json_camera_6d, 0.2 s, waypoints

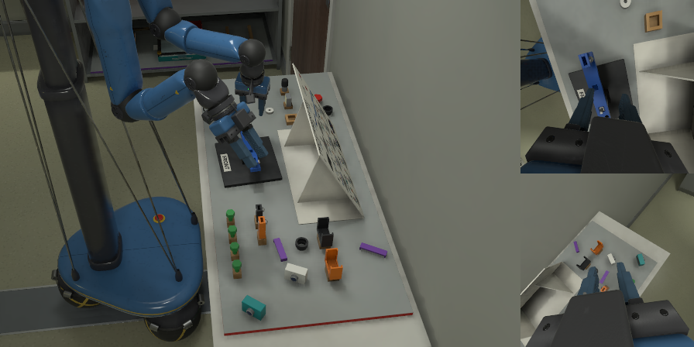R -10 -38 1433, 55 80 23, -58 57 -59, 33. L -22 -197 1878, 0 60 80, 97 19 -14, 44. Base. Camera 1348, 0 -72 -70
{"right": {"position": [-0.010, -0.038, 1.433], "rotation": [0.601, -0.192, -0.776, -0.578, 0.565, -0.588], "gripper": 0.033}, "left": {"position": [-0.022, -0.197, 1.878], "rotation": [0.235, -0.775, 0.587, 0.972, 0.188, -0.142], "gripper": 0.044}, "base": [0.000, 0.000, 0.000]}

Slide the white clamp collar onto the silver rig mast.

{"right": {"position": [-0.010, -0.039, 1.433], "rotation": [0.601, -0.193, -0.776, -0.579, 0.564, -0.589], "gripper": 0.033}, "left": {"position": [-0.010, -0.229, 1.933], "rotation": [0.529, -0.665, 0.528, 0.848, 0.402, -0.345], "gripper": 0.044}, "base": [0.000, 0.000, 0.000]}
